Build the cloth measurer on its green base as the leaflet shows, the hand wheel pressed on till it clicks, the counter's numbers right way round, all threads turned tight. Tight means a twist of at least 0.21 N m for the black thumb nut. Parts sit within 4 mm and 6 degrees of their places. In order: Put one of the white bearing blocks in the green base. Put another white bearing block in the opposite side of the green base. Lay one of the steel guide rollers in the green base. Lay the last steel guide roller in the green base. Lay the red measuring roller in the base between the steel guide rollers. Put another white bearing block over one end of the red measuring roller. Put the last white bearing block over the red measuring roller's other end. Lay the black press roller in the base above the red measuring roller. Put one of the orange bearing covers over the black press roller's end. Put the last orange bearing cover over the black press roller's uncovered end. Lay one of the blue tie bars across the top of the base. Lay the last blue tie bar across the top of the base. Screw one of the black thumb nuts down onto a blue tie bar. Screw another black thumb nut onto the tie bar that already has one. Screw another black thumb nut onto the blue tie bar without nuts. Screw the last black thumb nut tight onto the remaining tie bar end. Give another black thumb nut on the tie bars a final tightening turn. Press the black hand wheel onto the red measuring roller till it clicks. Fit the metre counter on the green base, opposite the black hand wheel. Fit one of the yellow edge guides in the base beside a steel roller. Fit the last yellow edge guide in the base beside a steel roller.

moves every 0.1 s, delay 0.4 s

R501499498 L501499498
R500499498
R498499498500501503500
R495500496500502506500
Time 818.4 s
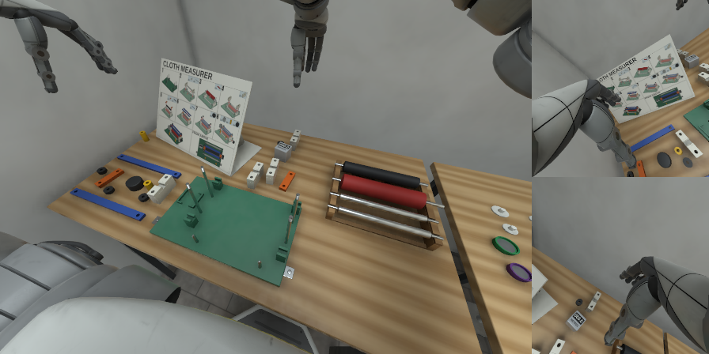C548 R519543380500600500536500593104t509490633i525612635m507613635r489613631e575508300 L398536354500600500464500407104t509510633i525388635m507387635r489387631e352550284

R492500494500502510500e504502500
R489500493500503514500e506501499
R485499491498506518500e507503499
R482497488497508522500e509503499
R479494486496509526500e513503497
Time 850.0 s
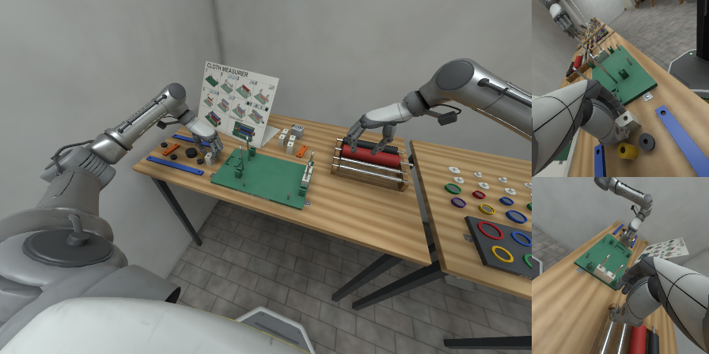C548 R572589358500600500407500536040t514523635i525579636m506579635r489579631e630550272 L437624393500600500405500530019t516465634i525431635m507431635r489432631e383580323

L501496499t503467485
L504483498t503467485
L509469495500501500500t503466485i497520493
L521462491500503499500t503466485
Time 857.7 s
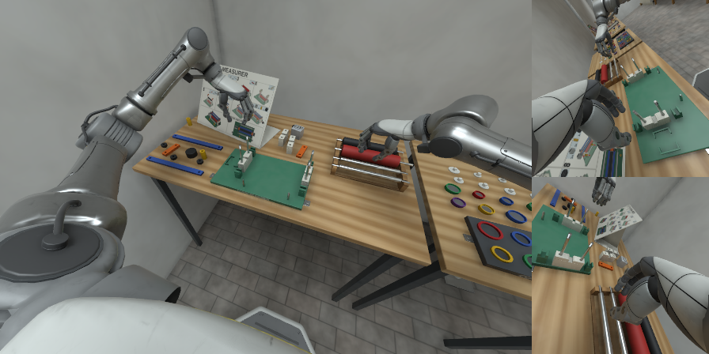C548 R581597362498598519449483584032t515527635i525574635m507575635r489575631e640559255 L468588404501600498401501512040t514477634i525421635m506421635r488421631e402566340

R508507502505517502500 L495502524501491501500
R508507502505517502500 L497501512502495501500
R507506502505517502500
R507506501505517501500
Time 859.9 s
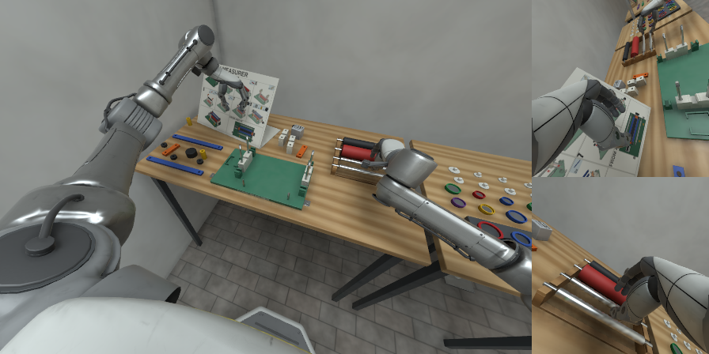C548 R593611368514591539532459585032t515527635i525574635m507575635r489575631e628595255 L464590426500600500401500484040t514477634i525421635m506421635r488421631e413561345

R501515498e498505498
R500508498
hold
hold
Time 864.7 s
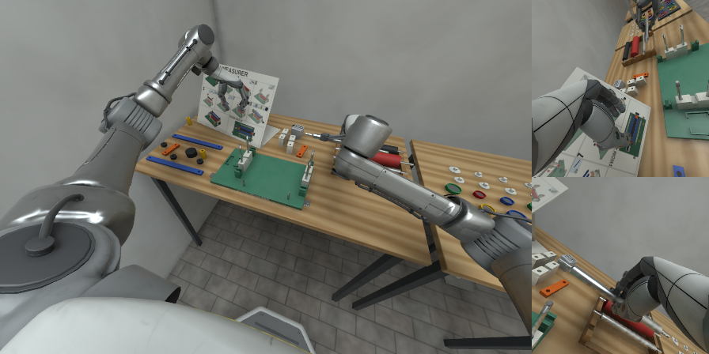C548 R557595377514591538530459586012t516534634i525562635m506562635r488561631e608588283 L464589426500600500401500484040t514477634i525421635m506421635r488421631e413561345

R450500511t501527490e456495521
R451505511t501527490e457497517
R453512511t501527490e458501513
R461523509t501527490e464506507
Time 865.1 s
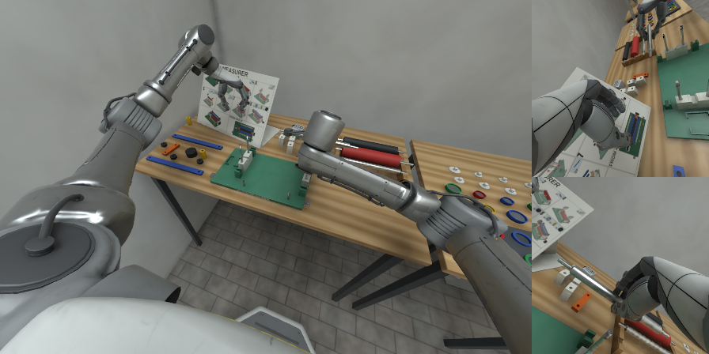C548 R534595383514591538530459586012t516534634i525562635m506562635r488561631e590586294 L464590426500600500401500484040t514477634i525421635m506421635r488421631e413561345

R472535505t501527490e474512500
R484537502t501527490
R494531500t501527490
R499519499t501527490
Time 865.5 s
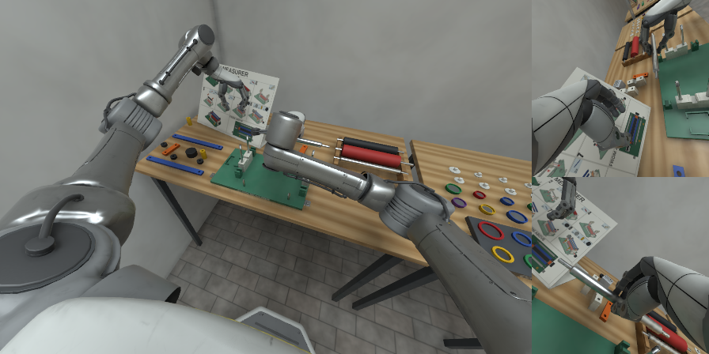C548 R514601389514591538530459586012t516534634i525562635m506562635r488561631e573587300 L464589426500600500401500484040t514477634i525421635m506421635r488421631e414561345

R500507499t501527490
R500500498t501527490i498487495
Rt501527490
Rt501527490
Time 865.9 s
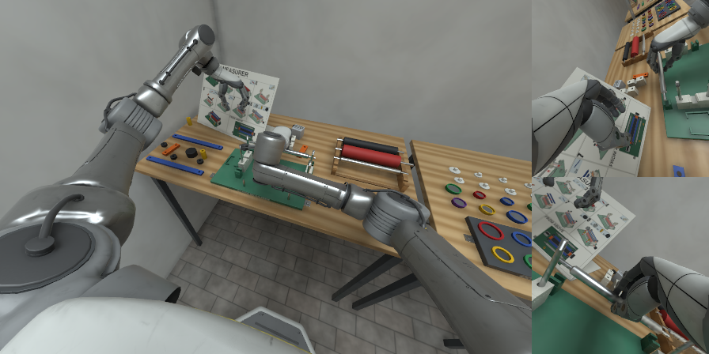C548 R509615390514591539530459586012t516534634i525562635m506562635r488561631e568593298 L464590426500600500401500484040t514477634i525421635m506421635r488421631e414561345

Rt501527490
Rt501527490
R502499498t501527490
Rt501527490
Rt501527490
Rt501527490
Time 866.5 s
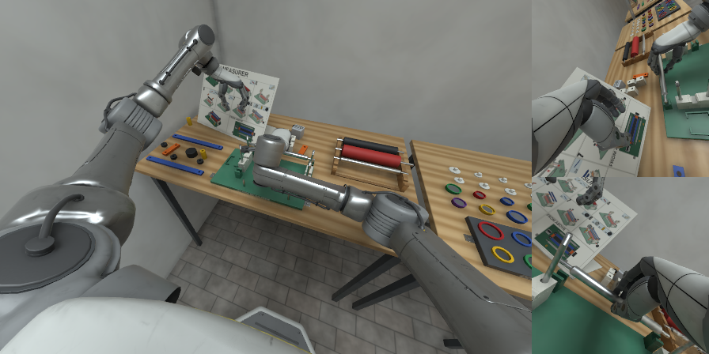C548 R509615390513591539530459586012t516534634i525562635m506562635r488561631e568593298 L464590426500600500401500484040t514477634i525421635m506421635r488421631e414561345

Rt501527490
Rt501527490
R501500499500499499500t500527490
R501502500t500527490
R502504500499499499500t500527490
R501504499t500527490
R501504499t500527490
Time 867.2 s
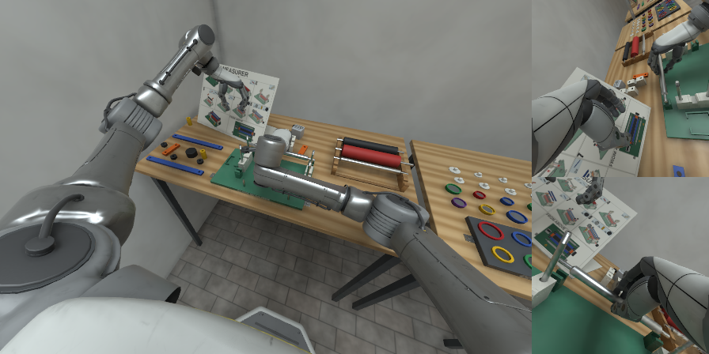C548 R510616390514591539530459586012t516534634i525562635m506562635r488561631e568593298 L464590426500600500401500484040t514477634i525421635m506421635r488421631e414561345

R500504498t500527490
R500504498t500527490
R501503498t500527490
R501503498t500527490
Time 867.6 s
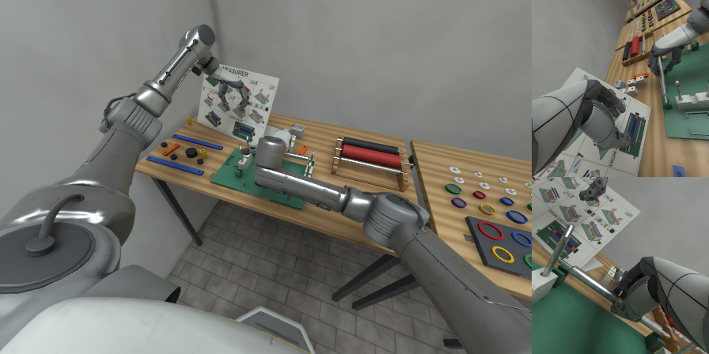C548 R510618390514591538528460587012t516534634i525562635m506562635r488561631e568594297 L464590426500600500401500484040t514477634i525421635m506421635r488421631e414561345

R500504499t500527490
R500504499t500527490
R500503498t500527490
Rt500527490
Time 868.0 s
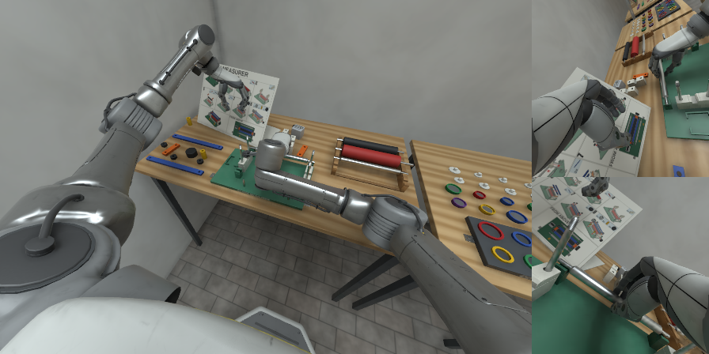C548 R510620390514591538528460587012t516534634i525562635m506562635r488561631e568595297 L464590426500600500401500484040t514477634i525421635m506421635r488421631e414561345

Rt500527490
Rt500527490
Rt500527490r501496498
R501499499t500514496i499493498m500495498r500498499
